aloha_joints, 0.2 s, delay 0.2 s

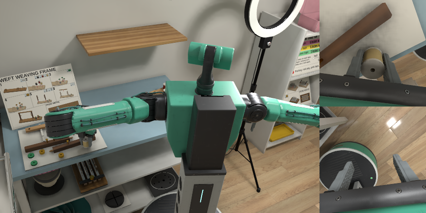R joints 0 80 -24 137 -115 82 -120, 336 -372 7, 0 0 -100, -16 -99 0, 76. L joints 69 128 -102 134 79 -60 -12, 177 557 41, 0 0 -100, -33 -94 -1, 35. Torso joints 576. Base. Camera -1032 308 1151, 81 -9 -58, -7 -100 5
[1.203, 2.227, -1.777, 2.333, 1.373, -1.055, -0.204, 0.32, 0.005, 1.393, -0.423, 2.383, -2.004, 1.423, -2.094, 0.69, 0.576, 0.000, 0.000, 0.000]

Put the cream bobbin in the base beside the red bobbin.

[1.243, 2.021, -1.637, 2.388, 1.393, -1.213, 0.054, 0.23, 0.005, 1.393, -0.422, 2.383, -2.003, 1.422, -2.094, 0.69, 0.576, 0.000, 0.000, 0.000]
